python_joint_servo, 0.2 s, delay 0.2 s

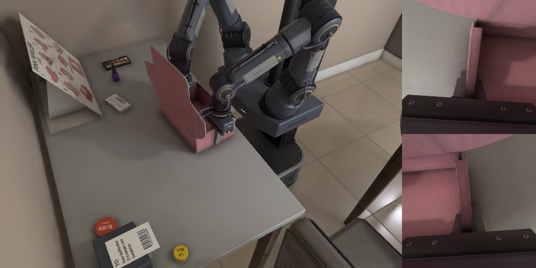R joints -35 37 -6 94 -19 57 37, 454 -11 21, 8 0 -100, 7 -100 0, 9. L joints -12 18 -10 106 -22 54 19, 438 229 23, 7 1 -100, 7 -100 0, 9. Torso joints 312. Base. Camera 832 794 800, -34 -58 -74, -86 50 1
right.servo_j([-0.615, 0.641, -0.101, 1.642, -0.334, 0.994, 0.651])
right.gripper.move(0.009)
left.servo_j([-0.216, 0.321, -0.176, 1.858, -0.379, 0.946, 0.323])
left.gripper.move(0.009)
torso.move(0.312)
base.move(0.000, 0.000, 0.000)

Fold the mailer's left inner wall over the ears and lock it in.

right.servo_j([-0.610, 0.649, -0.099, 1.633, -0.327, 1.003, 0.646])
right.gripper.move(0.000)
left.servo_j([-0.202, 0.356, -0.181, 1.880, -0.381, 0.888, 0.325])
left.gripper.move(0.000)
